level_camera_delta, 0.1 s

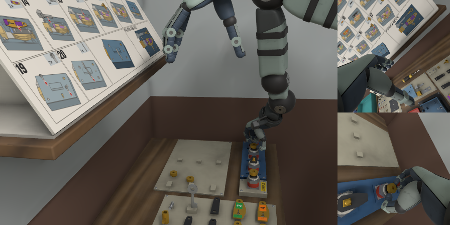R 240 469 920, 1 100 -1, -38 1 93, 16, tips 14 19 90, 14 60 91, 5 37 62, -8 34 55. L 48 86 478, 0 100 0, 100 0 -9, 81, tips 13 10 103, 18 -89 104, 3 -89 105, -11 -90 102. Base. Camera 1320, -2 34 94, 100 6 0

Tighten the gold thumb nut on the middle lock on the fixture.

R499500501501470501501t500500500i500500500m500500500r500500500 L500500500500500500500 B500500500
